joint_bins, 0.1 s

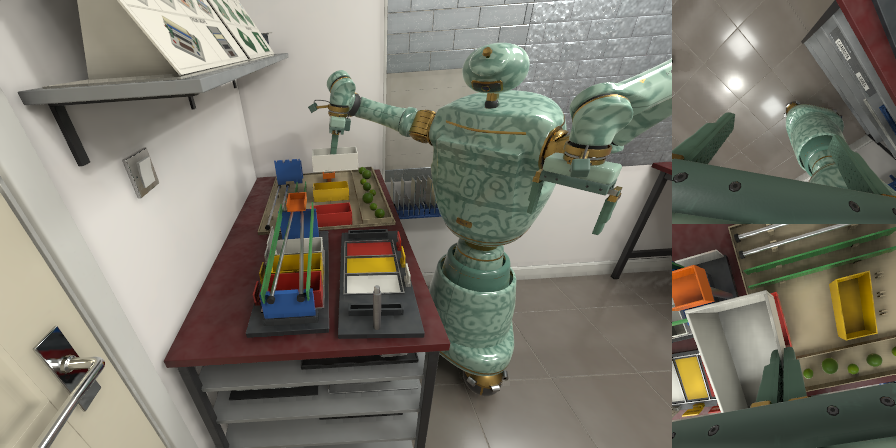R joints 134 69 -94 115 -130 136 32, 443 -359 263, 15 -11 -98, -60 -80 0, 2. L joints 12 139 8 123 160 -83 52, 384 331 249, 1 0 -100, 0 -100 0, 110. Torso joints 238. Base. Camera 1091 498 592, -52 -70 -50, -78 62 -6

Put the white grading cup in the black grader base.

118 114 135 127 130 120 148 0 128 128 128 128 128 128 128 255 128 128 128 128
